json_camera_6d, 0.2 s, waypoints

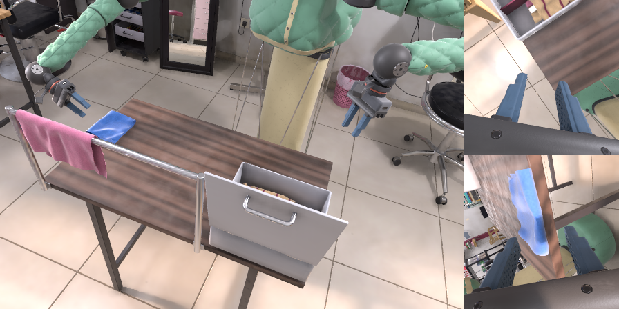R -583 -176 1325, 74 64 20, -57 45 69, 55. L 344 -78 970, -27 75 61, -40 -66 63, 36. Camera 1653, 10 -72 -69
{"right": {"position": [-0.583, -0.176, 1.325], "rotation": [-0.350, 0.626, -0.697, -0.570, 0.448, 0.689], "gripper": 0.055}, "left": {"position": [0.344, -0.078, 0.970], "rotation": [-0.875, 0.074, -0.479, -0.403, -0.662, 0.632], "gripper": 0.036}}

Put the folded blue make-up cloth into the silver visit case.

{"right": {"position": [-0.583, -0.167, 1.333], "rotation": [-0.350, 0.622, -0.700, -0.517, 0.495, 0.698], "gripper": 0.055}, "left": {"position": [0.344, -0.078, 0.970], "rotation": [-0.875, 0.074, -0.479, -0.402, -0.663, 0.632], "gripper": 0.036}}
